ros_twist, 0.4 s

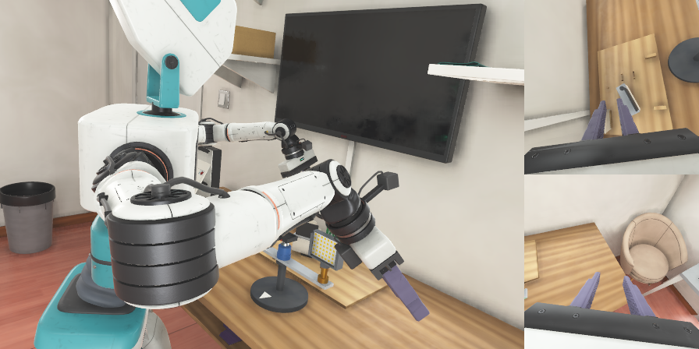R 507 -319 253, 67 0 -74, 0 -100 0, 54. L 532 331 191, 45 -14 -88, -77 -56 -31, 26. Base. Camera 150 -849 600, 16 95 -26, 99 -14 9

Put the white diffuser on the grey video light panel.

right_twist: {linear: {x: 0.000, y: 0.000, z: 0.000}, angular: {x: 0.00, y: 0.00, z: 0.00}}
right_gripper: {position: 0.054}
left_twist: {linear: {x: 0.039, y: 0.211, z: -0.100}, angular: {x: -0.41, y: 0.46, z: -0.12}}
left_gripper: {position: 0.026}
cmd_vel: {linear: {x: 0.000, y: 0.000}, angular: {z: 0.000}}
